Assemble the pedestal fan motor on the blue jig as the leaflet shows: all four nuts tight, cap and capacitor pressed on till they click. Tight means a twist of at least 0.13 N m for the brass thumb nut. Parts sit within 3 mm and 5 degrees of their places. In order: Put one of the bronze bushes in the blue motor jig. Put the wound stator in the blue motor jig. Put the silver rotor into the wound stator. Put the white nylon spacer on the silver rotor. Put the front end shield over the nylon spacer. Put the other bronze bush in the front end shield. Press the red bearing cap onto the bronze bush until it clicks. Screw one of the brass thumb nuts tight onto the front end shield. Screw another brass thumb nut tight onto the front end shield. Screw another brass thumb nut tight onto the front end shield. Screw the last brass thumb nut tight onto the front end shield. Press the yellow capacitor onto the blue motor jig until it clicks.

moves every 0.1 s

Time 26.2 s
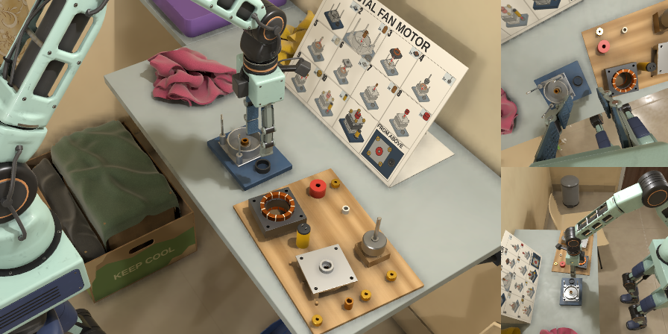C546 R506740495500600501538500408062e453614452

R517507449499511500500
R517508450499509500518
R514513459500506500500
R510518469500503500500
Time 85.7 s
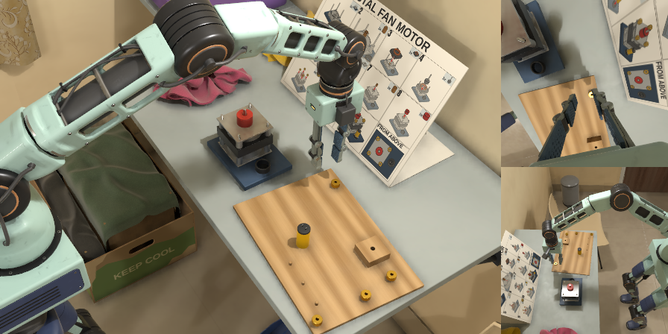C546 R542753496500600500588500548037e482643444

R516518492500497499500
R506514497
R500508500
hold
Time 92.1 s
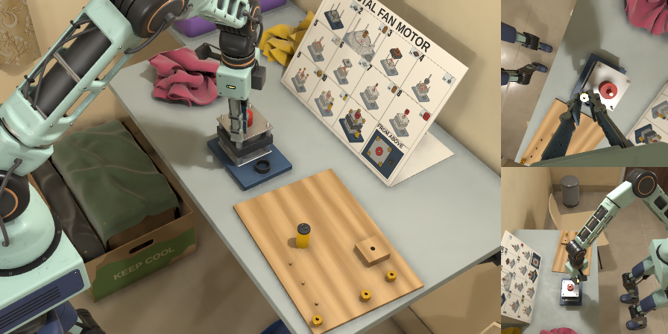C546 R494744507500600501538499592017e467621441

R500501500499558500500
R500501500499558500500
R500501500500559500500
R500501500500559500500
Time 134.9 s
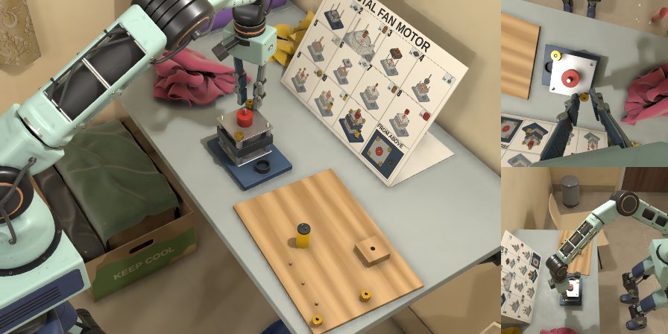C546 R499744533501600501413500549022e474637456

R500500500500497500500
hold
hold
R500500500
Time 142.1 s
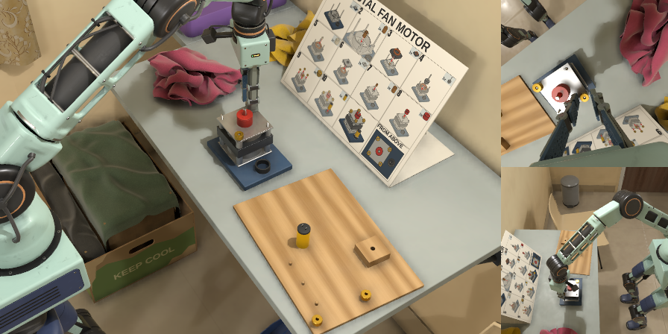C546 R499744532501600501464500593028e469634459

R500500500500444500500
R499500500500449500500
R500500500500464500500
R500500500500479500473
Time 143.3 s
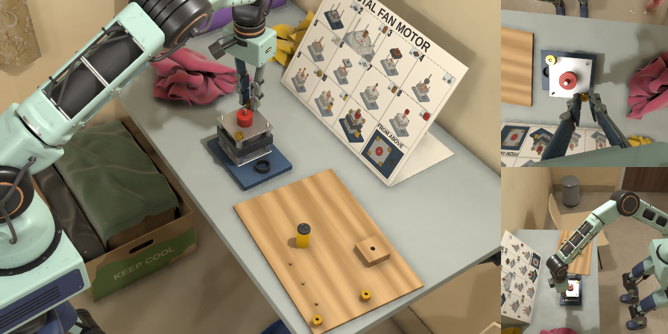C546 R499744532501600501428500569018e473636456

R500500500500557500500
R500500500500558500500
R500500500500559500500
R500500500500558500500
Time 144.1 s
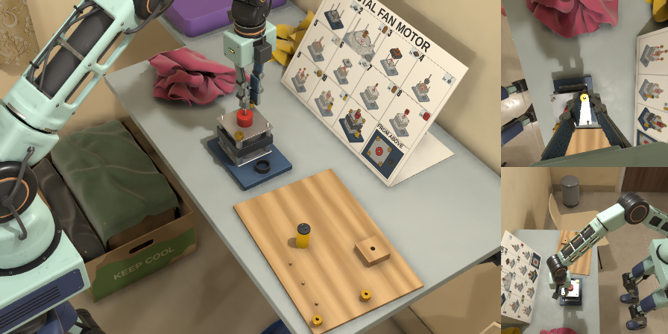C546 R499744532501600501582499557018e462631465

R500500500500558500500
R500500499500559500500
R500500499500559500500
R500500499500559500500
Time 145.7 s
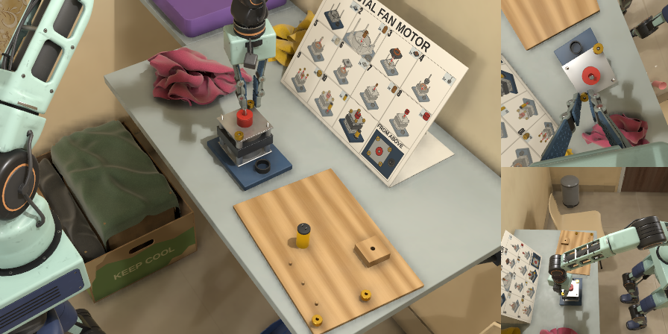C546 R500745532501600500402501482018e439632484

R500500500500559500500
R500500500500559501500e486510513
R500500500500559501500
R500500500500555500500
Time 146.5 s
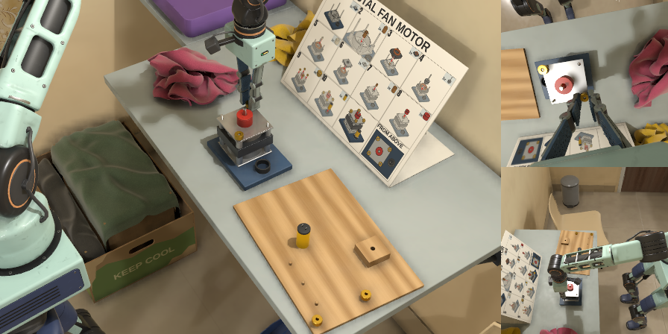C546 R500745531500600500439500579018e432637490

R500500500500500500510
R500500500500500500509
hold
hold
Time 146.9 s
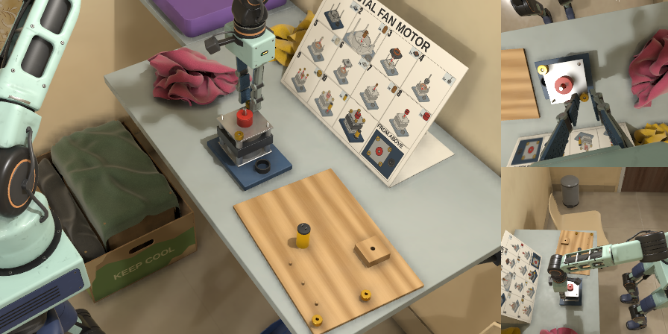C546 R500745531500600500439500579027e432637490

R500500500500497500500
R500500500500481500500
R500500500500463499500
R500500500500451499500
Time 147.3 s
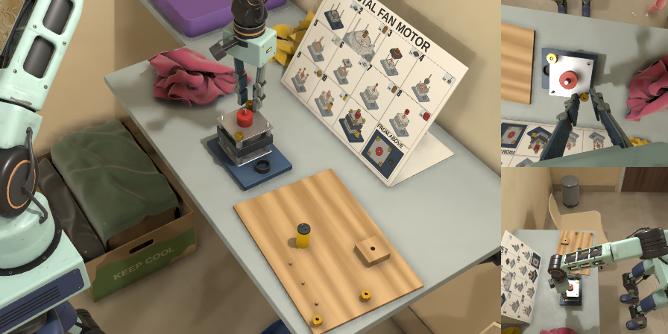C546 R500745532501600500414501551027e433636489

R500500500499445500500
R500500500499441500500
R500500500500441500500
R500499500500441500500
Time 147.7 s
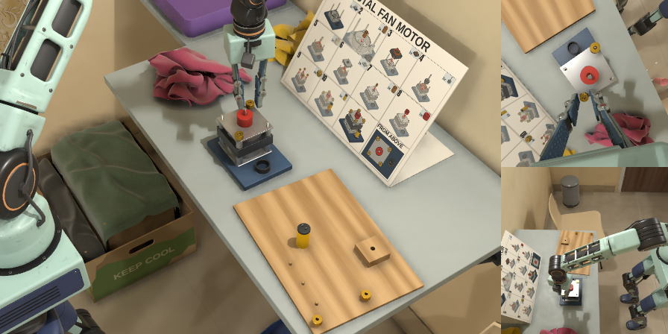C546 R499745532501600500406501466027e439632485

R500499500500441500500
R500500500500441500500
R500500499500442500500
R500500499500442500500
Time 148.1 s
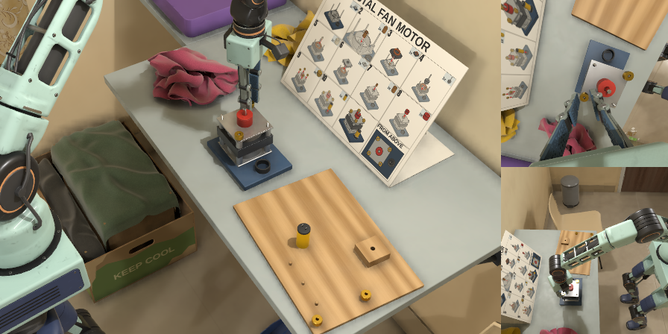C546 R499744532501600500468501405027e444630479

R500500500500441500500
R500500500499441500500
R500500500499441500500
R500500500500442500500
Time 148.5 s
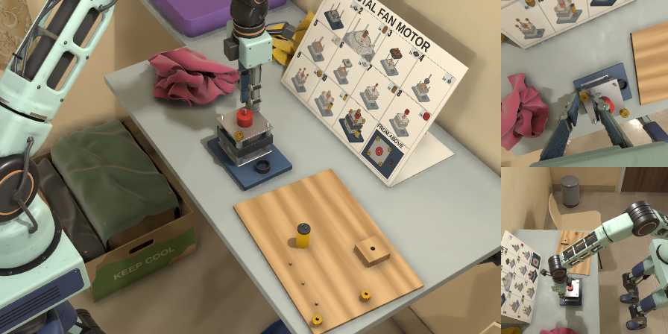C546 R499744532501600500554499416027e450629475

R500500500500441501500
R500500500500442500500
R500501500500441500500
R500500500500441500500
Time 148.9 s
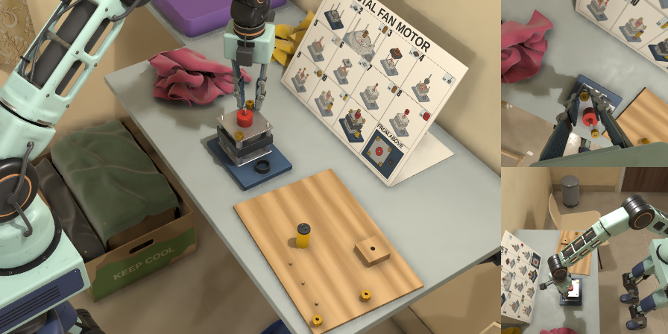C546 R499744532501600500599499489027e456629470

R500500500500442500500
R500500500500442500500
R500500500499441500500
R500500501500441500500
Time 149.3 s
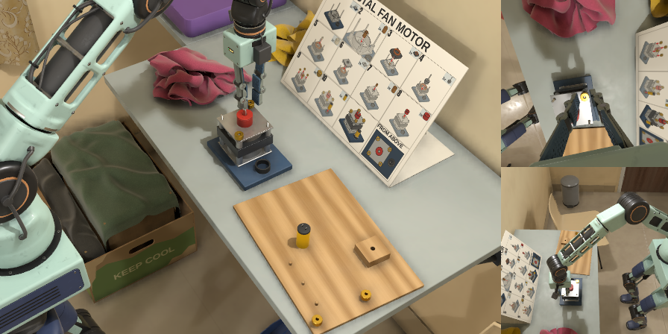C546 R499744532501600500571499570027e462630465

R500501501500441500500
R500501499500441500500
R500500500500441500500
R500500500500442500500
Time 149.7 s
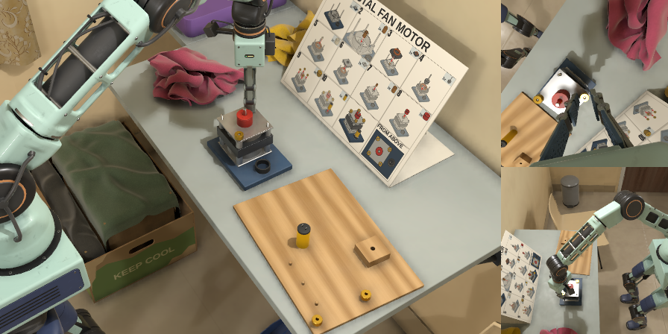C546 R499744532501600500489500599027e468633461

R500500500500442500500
R500500500500447500500
R500500500500453500500
R500500500500465500500
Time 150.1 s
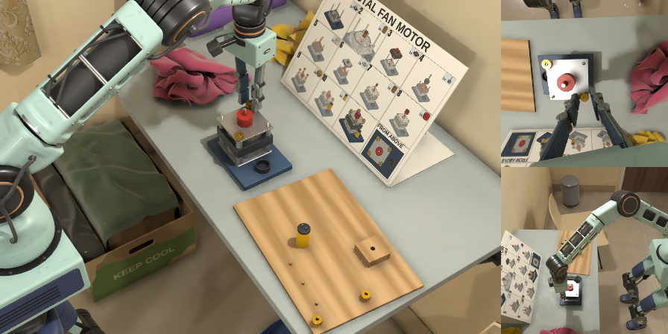C546 R499744532501600501424500565027e472636457

R500500500500479500473
R499501500500490500500
hold
R500500500
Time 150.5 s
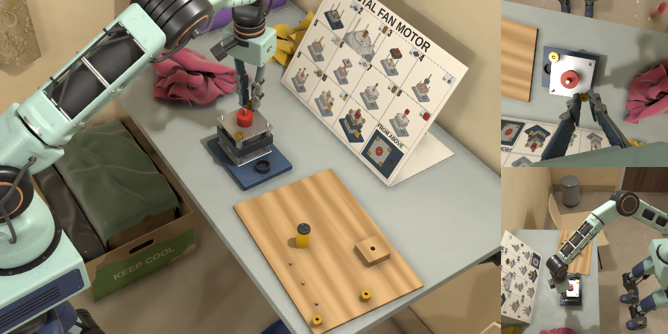C546 R499744532501600501416501554018e473637456

hold
hold
R500500500500504500500
R500500500500523500500
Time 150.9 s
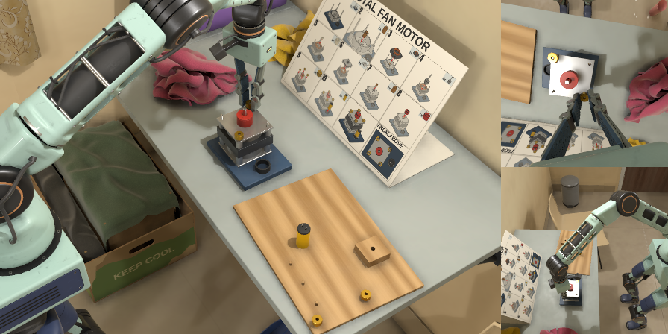C546 R499744532501600501420500560018e473637456

R500500500500543500500
R500500500500554500500
R500500500500557500500
R500500500500559500500
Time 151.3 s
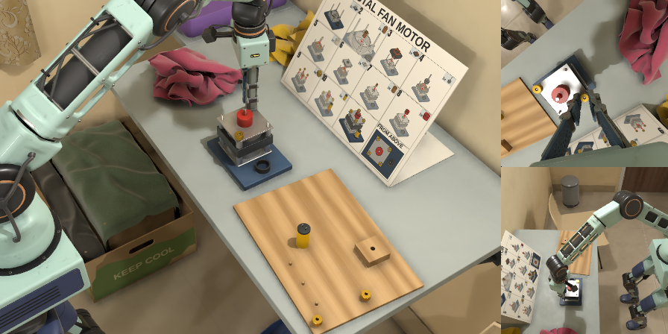C546 R499744532501600500489500599018e469634460

R500500500500559500500
R500500500500558500500
R500500500500558500500
R500500500500559500500
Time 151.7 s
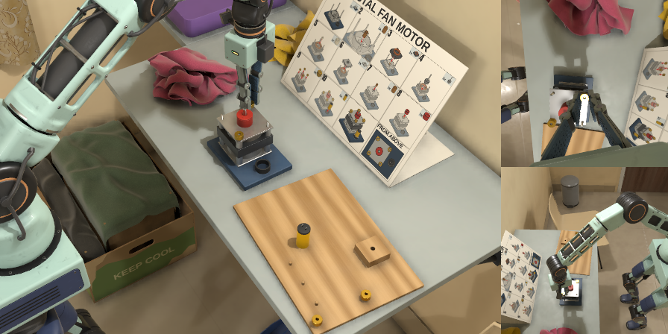C546 R499744532500600500570499572018e463631464

R500500499500559500500
R500500499500560500500
R500500499500559500500
R500500499499558500500
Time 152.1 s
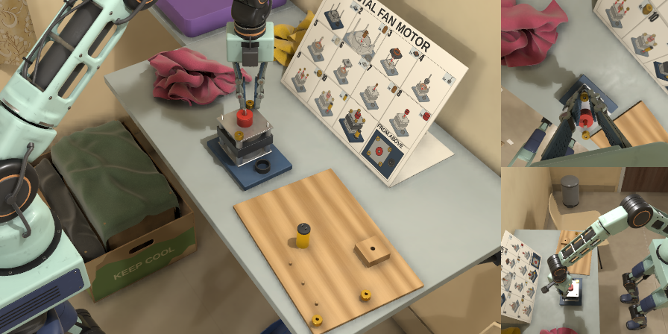C546 R499745532500600501599500490018e458629468

R500500499499559500500
R500500499499559500500
R500500499500559500500
R499500499500558500500
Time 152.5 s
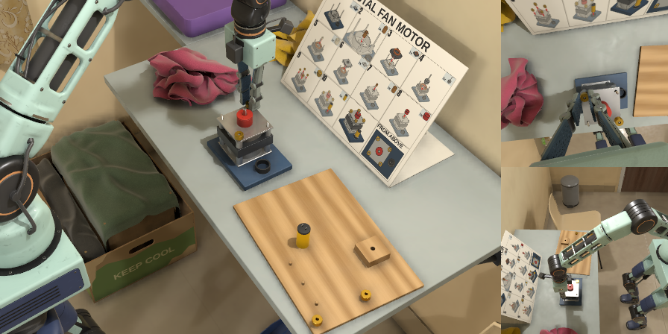C546 R500745532501600501554500416018e452629473

R499500500500559500500
R499500500500558500500
R499500500500558500500
R499500500500559500500
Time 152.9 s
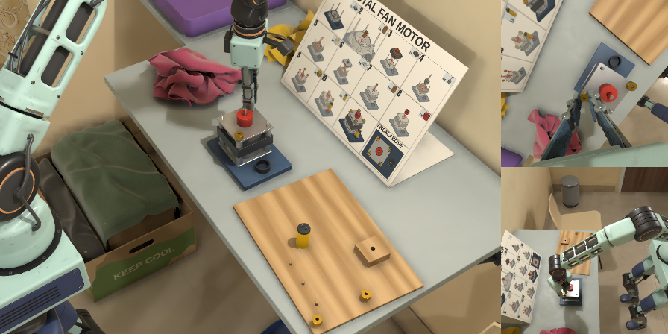C546 R500745532501600500469500405018e446630478

R499500500500558500500
R499500500500558500500
R500500500500559500500
R500500500500560500500
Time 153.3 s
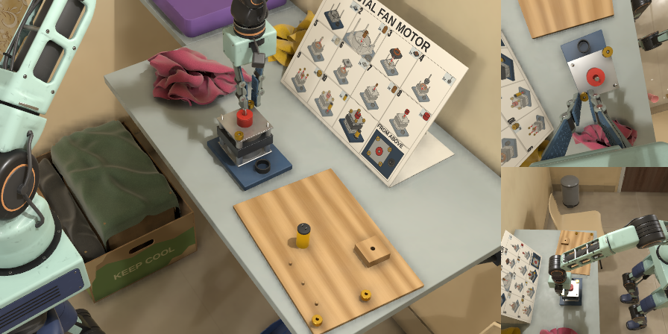C546 R500745532501600500407501464018e441632483

R500500499500560500500
R500500499500559500500
R500500499500559500500
R500500500500558500500e485510512
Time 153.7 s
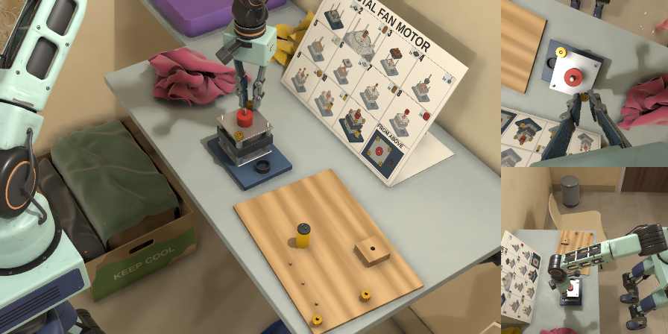C546 R500745531500600500413500550019e436634487

R500500500500552500500
R500500501500532500500
R500500500500512500500
hold
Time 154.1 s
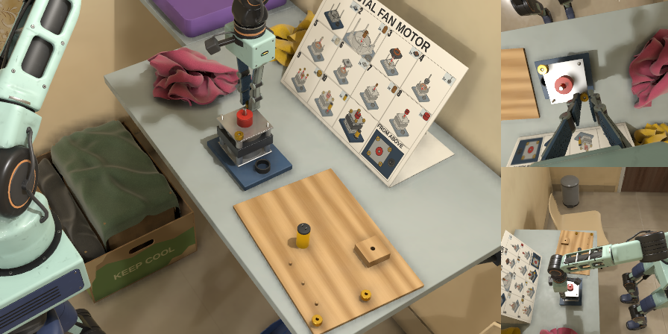C546 R500745531501600500439500579018e432637490

hold
R500500500500500500510
hold
hold
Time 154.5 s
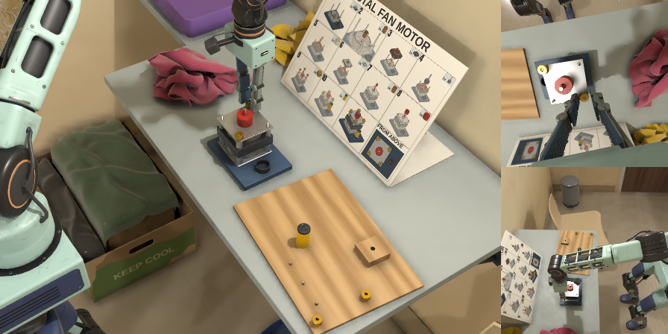C546 R500745531501600500439500579028e432637490

hold
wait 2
R500493500
R500485499500499500500
R502475495500494500500
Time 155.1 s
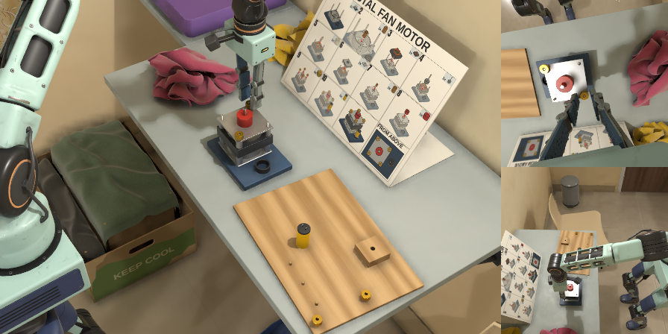C546 R500742531501600500438500579028e432636489

R506470488499488500500
R512476476499480500500
R517488465500472500500
R521500458500465500500
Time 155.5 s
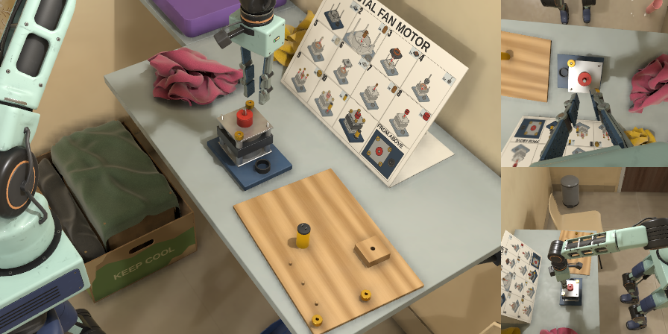C546 R505732522501600500418501558028e434628483

R523507455500461500500
R523511454499459500500
R523511454499458500503
R522510455500459500500
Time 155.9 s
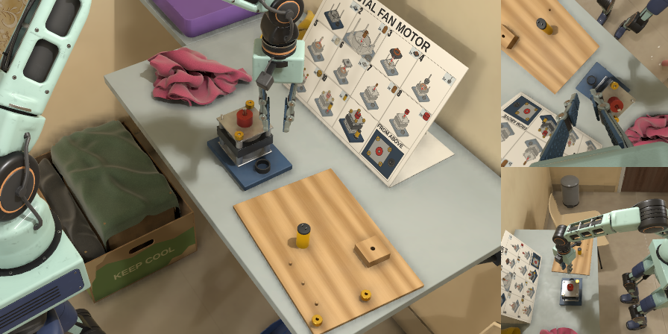C546 R515736502501600500400501500029e444623473

R522511454500459500500
R523511453500458500500
R523510454499459500500
R523510455499459500500
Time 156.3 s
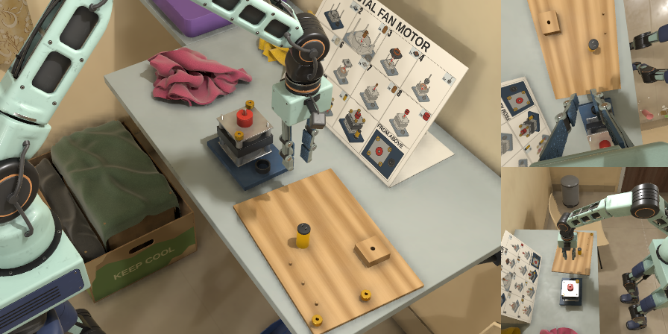C546 R525741482500600500419500441031e455621461

R523511455500458500500
R523511454500458500500
R523511454500458500500
R523510454500459500500
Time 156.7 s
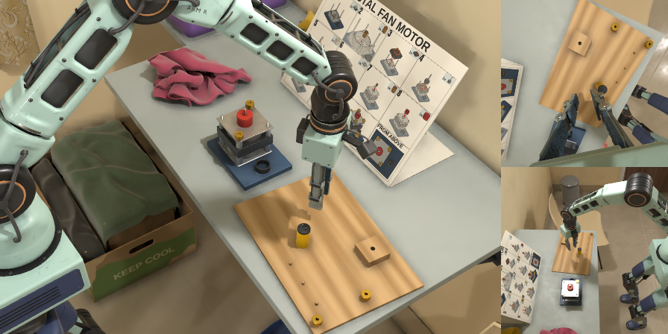C546 R535745462500600500470500405031e466623448

R523510454500459500503
R522511454500459500500
R522511454500459499500
R523510455500465499500
